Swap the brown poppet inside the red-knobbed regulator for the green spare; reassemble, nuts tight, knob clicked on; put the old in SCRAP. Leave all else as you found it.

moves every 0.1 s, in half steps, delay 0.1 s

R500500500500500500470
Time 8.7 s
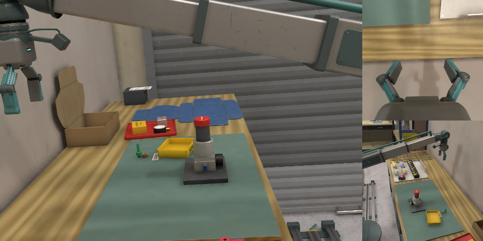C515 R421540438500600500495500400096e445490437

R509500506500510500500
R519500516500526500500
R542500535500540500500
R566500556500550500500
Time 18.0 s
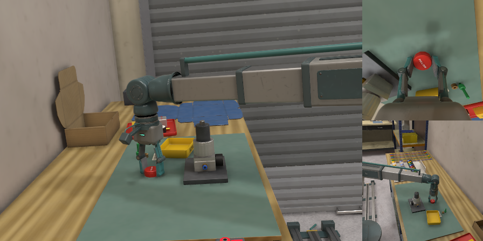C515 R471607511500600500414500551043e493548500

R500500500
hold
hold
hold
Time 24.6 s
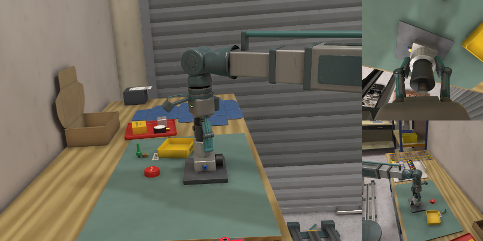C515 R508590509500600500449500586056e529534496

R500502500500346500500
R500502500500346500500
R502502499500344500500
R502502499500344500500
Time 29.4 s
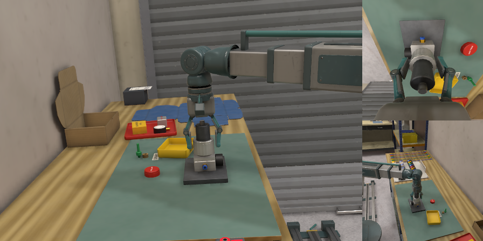C515 R508589509500600500403500523065e529534495

R500500500500654500500
R500500500500654500500
R500500500500654500500
R500500500501646502500
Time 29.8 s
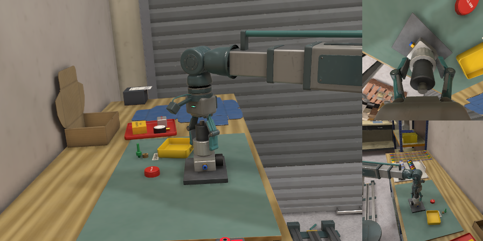C515 R508589509500600500443500583065e529534496

R500500500501606502500
R500500500500562500500
hold
hold
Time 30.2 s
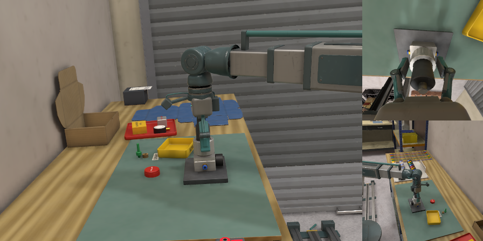C515 R508589509500600500497500600065e529534496

hold
hold
R500500500500500500480
hold
hold
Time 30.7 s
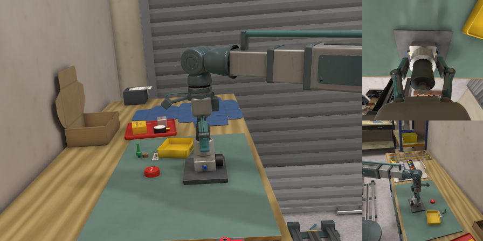C515 R508589509500600500498500600062e529534496

hold
hold
hold
R500500500500474500500
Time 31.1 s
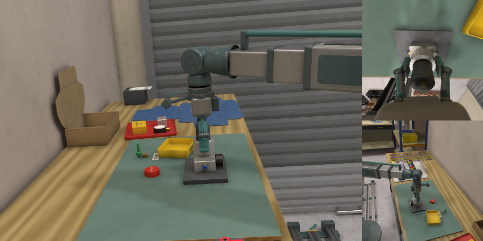C515 R508589509500600500498500600055e529534496

R500500500500430500500
R500500500500388500500
R500500500500362500500
R500500500500352500500
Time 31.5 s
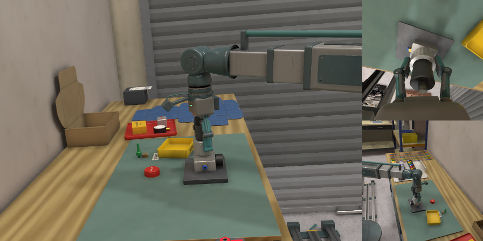C515 R508589509500600500453500588055e529534496

R500500500500348500500
R500500500500346500500
R500500500500346500500
R502500499500346500500
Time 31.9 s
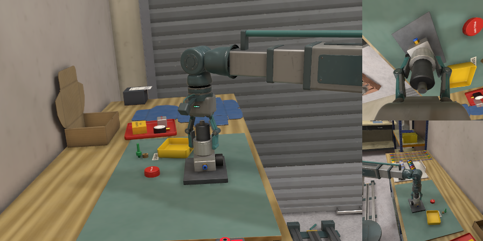C515 R508589509500600500406500534055e529534496

R502500499500346500500
R502500499500346500500
R502500499500346500500
R502500499500346500500
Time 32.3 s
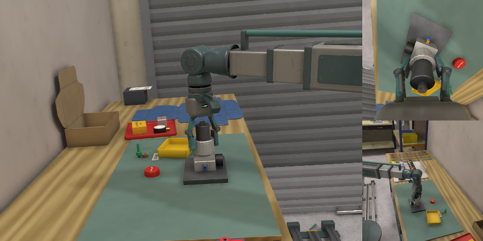C515 R508589509500600500417500444055e529533495

R502500499500346500500
R502500499500346500500
R502500499500346500500
R502500499500346500500
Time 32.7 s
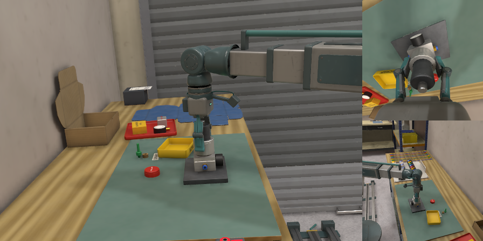C515 R508589509500600500476500403055e529533495

R502500499500346500500
R502500499500348500500
R502500499500348500500
R502500499500346500500
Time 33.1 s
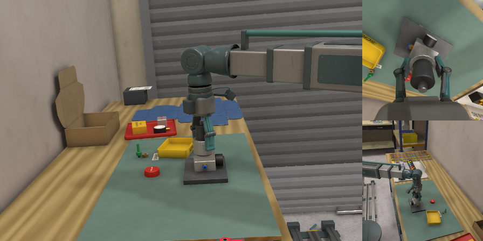C515 R508589509500600500556500417055e530533495

R502500499500346500500
R502500499500346500500
R500500500500346500500
R500500500500346500500
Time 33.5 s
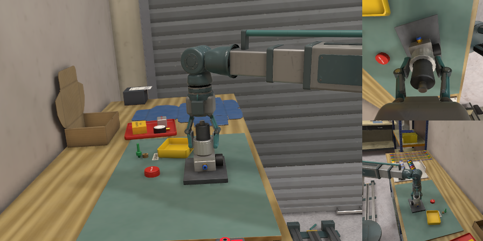C515 R508589509500600500599500486055e530533496

R500500500500346500500
R500500500500368500500
R500500500500406500500
R500500500500446500510
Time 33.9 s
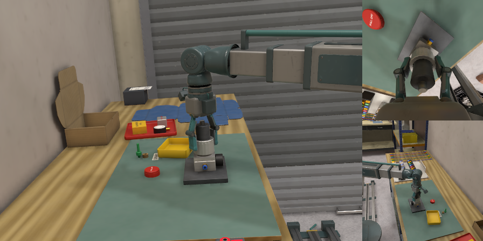C515 R508589509500600500580500560055e529533496

R500500500500474500509
R500500500500494500500
R500500500500508500500
R500500500500538500500
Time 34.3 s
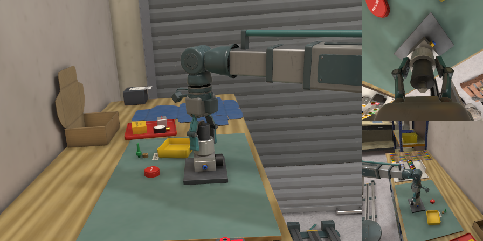C515 R508589509500600500570500571065e529533496

R500500500500580500500
R500500500500616500500
R500500500500640500500
R500500500500648500500
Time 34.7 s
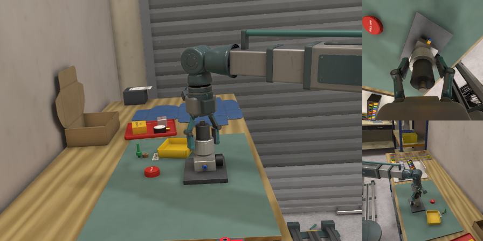C515 R508589509500600500593500537065e529533496

R500500500500652500500
R500500500500654500500
R500500500500654500500
R500500500500654500500
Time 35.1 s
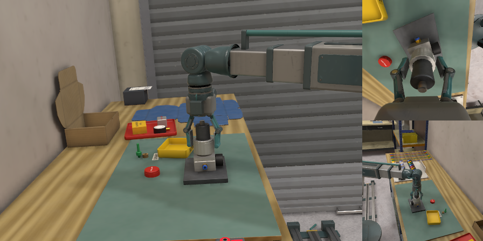C515 R508589509500600500590500456065e530533496

R500500500500652500500
R500500500500652500500
R500500500500652500500
R500500500500654500500
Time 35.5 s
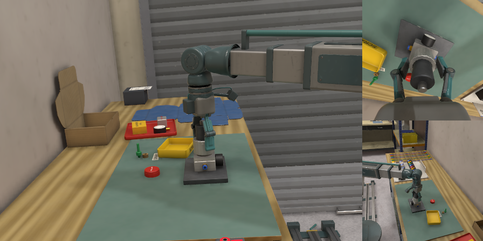C515 R508589509500600500528500404065e530533495

R500500500500654500500
R500500500500654500500
R500500500500654500500
R500500500500654500500
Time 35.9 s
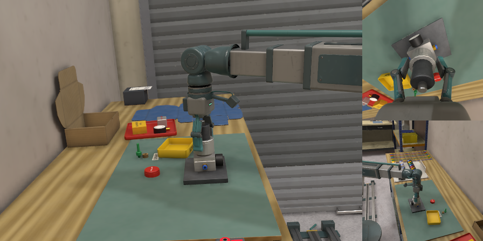C515 R508589509500600500439500421065e530533495

R500500500500654500500
R500500500500652500500
R500500500498652501500
R500500500498652501500
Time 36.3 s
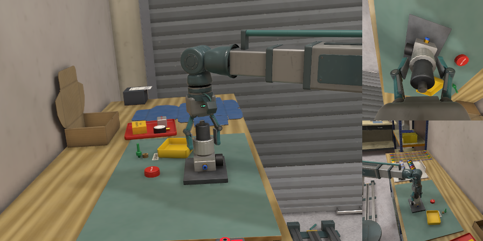C515 R508589509500600500400500492065e529533495

R500500500500654500500
R500500500500654500500
R500500500500654500500
R500500500500654500500
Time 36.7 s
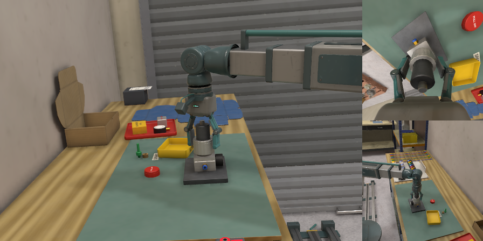C515 R508589509500600500421500561065e529533496

R500500500500654500500
R500500500500628500500
R500500500500584500500
hold
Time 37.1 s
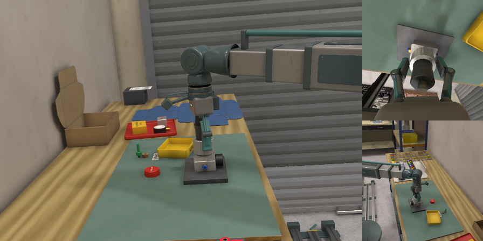C515 R508589509500600500487500599065e529533496

hold
hold
hold
R500500500500500500480
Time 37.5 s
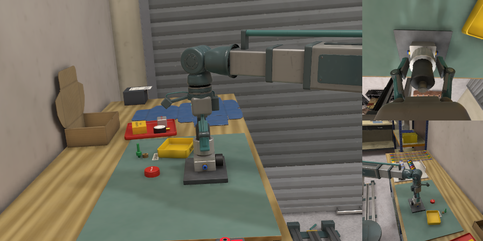C515 R508589509500600500498500600065e529533496

hold
hold
hold
hold
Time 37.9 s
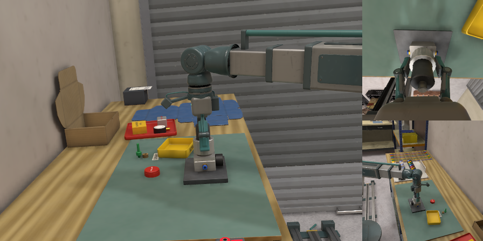C515 R508589509500600500498500600056e529533496

hold
R500500500500492500500
R500500500500454500500
R500500500500408500500
R500500500500372500500
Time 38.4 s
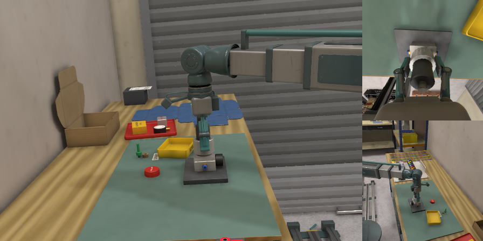C515 R508589509500600500486500599055e529533496

R500500500500354500500
R500500500500350500500
R500500500500348500500
R500500500500346500500
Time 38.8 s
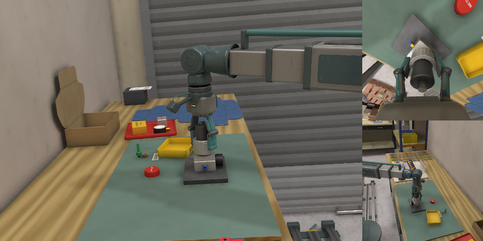C515 R508589509500600500421500562055e529533496

R500500500500346500500
R502498499500346500500
R502498499500346500500
R502498499500346500500
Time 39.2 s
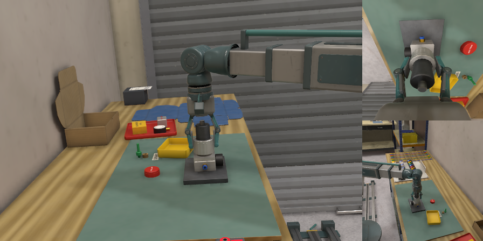C515 R508589509500600500400500493055e529533496

R502498499500346500500
R502498499500346500500
R502498499500346500500
R502498499500346500500
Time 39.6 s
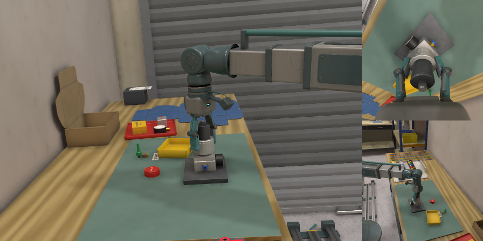C515 R508589509500600500438500421055e529533496

R502498499500346500500
R502498499500348500500
R502498499500348500500
R502498499500346500500
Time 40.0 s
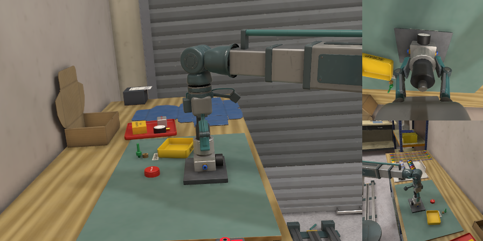C515 R508589509500600500527500404055e529533495

R503498501500346500500
R503498501500346500500
R503496501500346500500
R501496502500346500500
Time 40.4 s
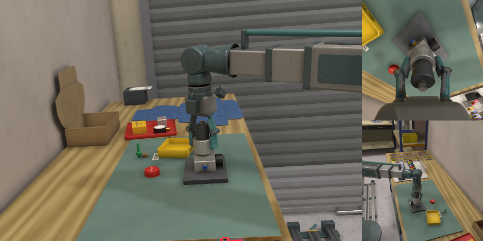C515 R508589509500600500585500447055e530533495

R500496500500346500500
R500496500500346500500
R500496500500354500500
R500496500500386500500
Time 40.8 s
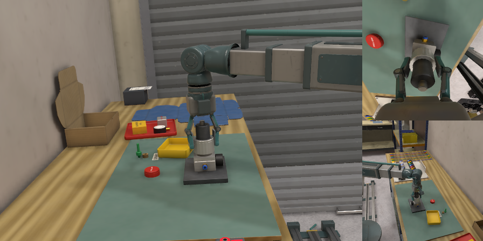C515 R508589509500600500596500527055e530533495

R500496500500426500500
R500496500500462500500
hold
hold
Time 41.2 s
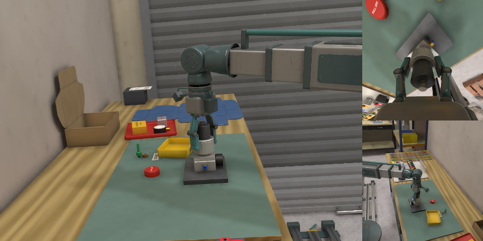C515 R508589509500600500570500571055e530533495

hold
hold
R500500500
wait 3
R500498500500500500510
R500496500500500500509
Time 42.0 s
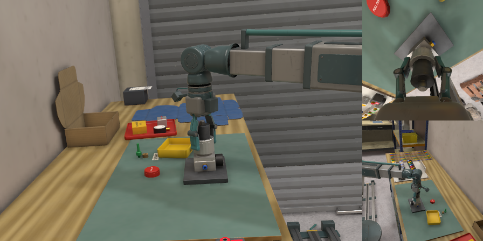C515 R508589509500600500569500572055e529533496

R500496500500506500500
R500498500500520500500
R500500500500558500500
R500500500500600500500
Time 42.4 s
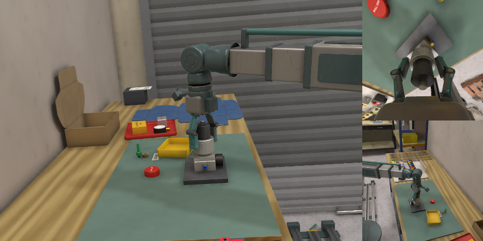C515 R508588509500600500573500568065e529532496

R500500500500632500500
R500502500500646500500
R500502500500650500500
R500502500500652500500
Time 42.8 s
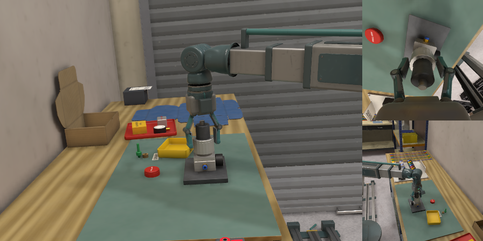C515 R508588509500600500600500507065e530533496

R500500500500654500500
R500500500500654500500
R500500500500654500500
R500500500500652500500
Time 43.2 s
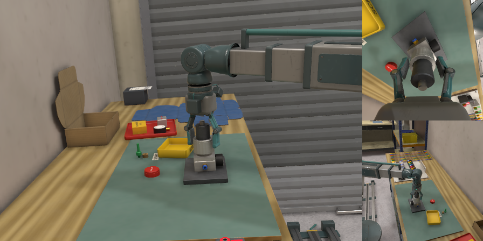C515 R508588509500600500572500431065e530533495

R500500500500652500500
R500500500500652500500
R500500500500654500500
R500500500500654500500
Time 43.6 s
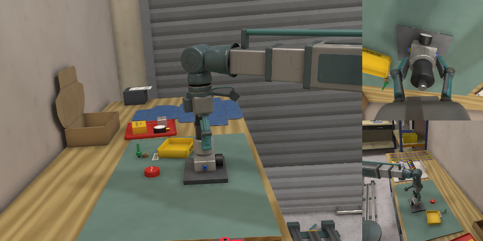C515 R508588509500600500497500400065e529533495

R500500500500654500500
R500500500500654500500
R500500500500654500500
R500502500500654500500
